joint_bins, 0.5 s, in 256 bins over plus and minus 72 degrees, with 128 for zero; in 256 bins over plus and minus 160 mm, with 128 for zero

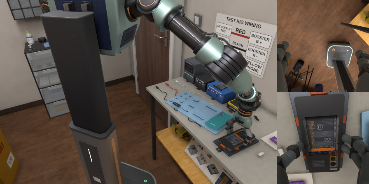R joints -34 57 72 71 -47 -73, 203 -613 39, 1 1 -100, 63 78 2, 74, tips 0 -47 146, 12 44 147, -12 44 147. L joints 27 11 87 11 -114 89, 540 306 251, 0 0 -100, 0 -100 0, 126, tips 0 75 145, 12 -74 147, -12 -74 147. Torso joints 905. Base. Camera -626 -538 775, 74 41 -54, 45 -89 -6

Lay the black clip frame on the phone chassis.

129 127 126 127 128 127 143 128 128 128 128 128 128 128 128 128 128 128 128 128 128 128 255 128 128 128 128 128 128 128 128 128 128 128 128 128
